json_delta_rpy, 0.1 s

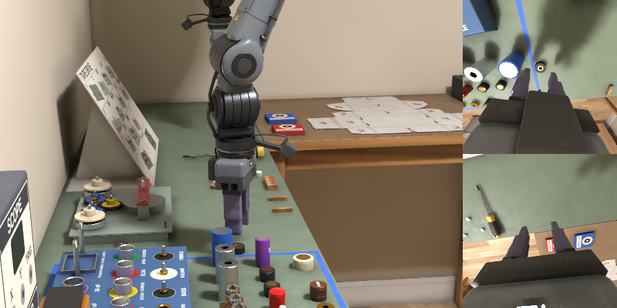R 143 -229 182, 0 0 -100, 1 -100 0, 46. L 169 568 56, 0 0 -100, -33 -94 0, 39. Base. Camera 267 1793 526, -7 -96 -27, -100 8 -2

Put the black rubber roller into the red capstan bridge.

{"left": {"position": {"x": 0.9, "y": -0.6, "z": -11.2}}}
